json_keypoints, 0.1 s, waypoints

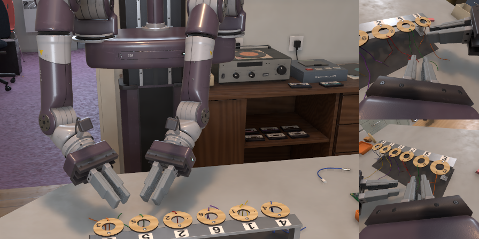R 573 -157 868, 68 52 -51, 61 -79 0, 14. L 532 -88 841, 65 -53 -54, -63 -78 -1, 18. Base. Camera 1310 -164 1303, -92 16 -35, 17 98 0
{"right": {"points": [491.1, -220.0, 929.3, 562.9, -143.8, 868.3, 583.5, -170.8, 868.2]}, "left": {"points": [453.5, -25.1, 905.7, 520.0, -103.0, 840.5, 544.0, -73.5, 840.7]}, "base": [0.0, 0.0, 0.000]}

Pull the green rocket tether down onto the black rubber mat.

{"right": {"points": [482.5, -224.4, 929.8, 554.8, -148.4, 868.9, 575.3, -175.5, 868.9]}, "left": {"points": [450.9, -21.4, 916.8, 517.5, -99.5, 851.8, 541.4, -70.0, 852.0]}, "base": [0.0, -0.1, 0.000]}
